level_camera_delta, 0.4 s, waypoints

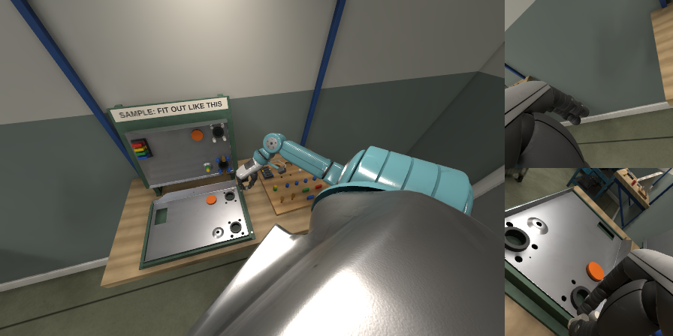R -25 548 421, -3 100 -1, -97 -3 -25, 0, tips 15 35 124, 16 56 125, 7 44 64. L -447 378 -98, 0 100 0, 76 0 -65, 96, tips 15 12 123, 21 -106 124, 4 -106 125. Base. Head -50 46. Camera 633, 0 72 69, 100 0 0

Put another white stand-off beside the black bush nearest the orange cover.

R454525473500498501500t501514495i502488495m500501498 L500500500500500500500 B500500500
